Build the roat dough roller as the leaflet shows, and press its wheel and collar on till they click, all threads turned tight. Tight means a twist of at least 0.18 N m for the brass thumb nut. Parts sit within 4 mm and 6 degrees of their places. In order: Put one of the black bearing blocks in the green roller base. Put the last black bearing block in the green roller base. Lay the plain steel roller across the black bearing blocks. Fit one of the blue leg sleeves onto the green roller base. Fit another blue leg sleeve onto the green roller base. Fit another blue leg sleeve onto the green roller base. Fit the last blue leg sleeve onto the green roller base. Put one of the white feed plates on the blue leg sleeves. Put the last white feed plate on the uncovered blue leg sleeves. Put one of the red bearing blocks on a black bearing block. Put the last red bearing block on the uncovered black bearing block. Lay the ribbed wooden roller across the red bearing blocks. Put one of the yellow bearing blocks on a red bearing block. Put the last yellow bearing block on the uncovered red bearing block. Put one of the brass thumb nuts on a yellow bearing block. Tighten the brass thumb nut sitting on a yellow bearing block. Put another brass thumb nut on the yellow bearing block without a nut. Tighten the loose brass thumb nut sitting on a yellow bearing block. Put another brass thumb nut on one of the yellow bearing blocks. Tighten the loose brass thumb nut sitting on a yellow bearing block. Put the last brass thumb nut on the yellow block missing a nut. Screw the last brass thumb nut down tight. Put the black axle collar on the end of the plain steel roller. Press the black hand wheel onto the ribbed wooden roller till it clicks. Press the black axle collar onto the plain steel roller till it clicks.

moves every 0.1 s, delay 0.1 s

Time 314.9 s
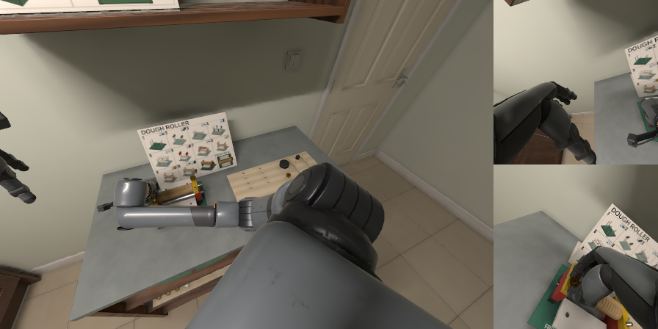C547 R406645340497600500466499594015t516532623i525565625m506562624r487542557e505616309 L380571304500600499580499440096t517513622i529394623m506393625r482393621e388532201 E447547

R501501500
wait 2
R500501500500503500500t504522492m500491497r500501499
R500501499500508500500e494498499
R500501499500523500500t504521493m500492497e483491504
R500502500499537500500t504520493i499485496e470486502
R500502500500544500500i499486496
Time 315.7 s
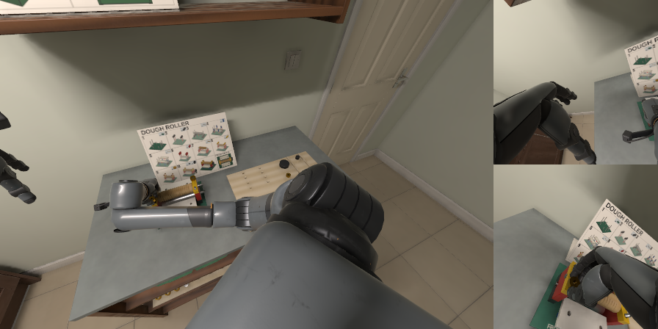C547 R406645340497600501481499598015t516532623i525565625m506563624r486543556e501615309 L380571304500600499580499440096t517513622i529394623m506393625r482393621e388532201 E447547

R500501500500543499500
R500501499500527499500
R500501499500510499500
R501501500
hold
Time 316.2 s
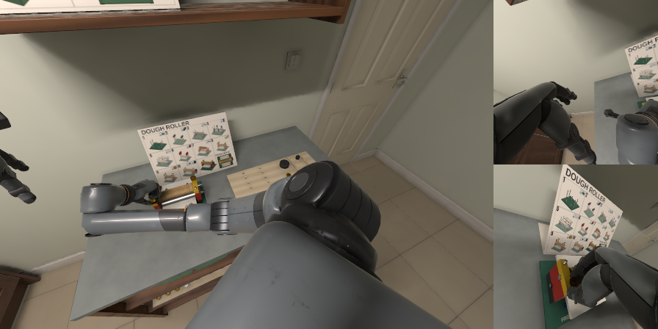C547 R406645339498600502537499593015t517532623i525565625m506562624r486543556e486609303 L380572304500600499580499440096t517513622i529394623m506393625r482393621e388532201 E447547

R501501500500499500500t502515495i499490497m500495498
R500500500498497499500t500505499i500496499m500498500
R500499501497491498500t500499500i500501500m500501500
R500499501498472499500t500499500i500501500m500501500e523508517
R500500501500454500500t500499500i500502500m500502500
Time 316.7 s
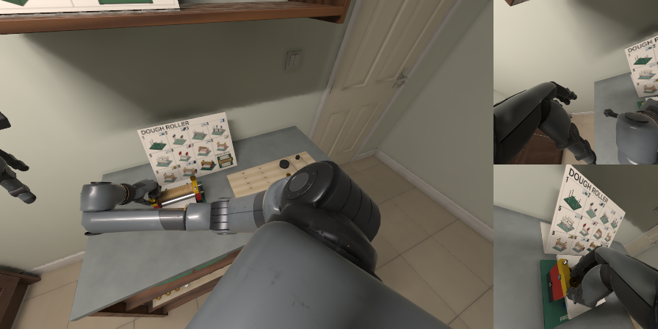C547 R406645339500600500532500595018t517530624i525566625m506563624r486543556e487609304 L380571304500600499580499440096t517513622i529394623m506393625r482393621e388532201 E447547

R501500500500445500500t500498500i500502500m500502500
R502499499500444500500t500495500i500504500m500505500r500499502e548503532
R501499500500444501500t500495500i500502500m500505500r500499505
R501500500500444501500r500499505
R500499501500444501500t500499500m500501500r500499505
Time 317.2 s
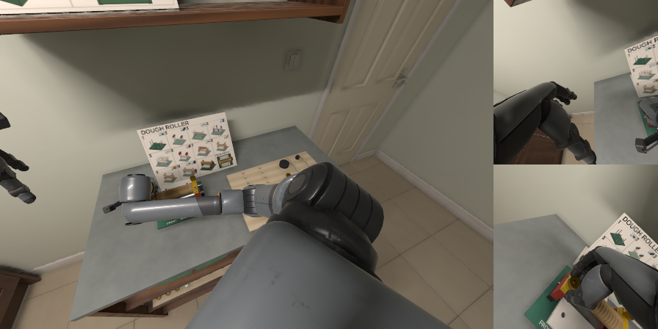C547 R406645340500600500440500580028t517525624i526570625m506568624r487542558e510612320 L380571304500600499580499440096t517513622i529394623m506393625r482393621e388532201 E447547

R500498501499444501500r500499505
R500498501499445500500r500499504
R500498502500446501500r500499503
R499498502499447501500
R499498502499447500500
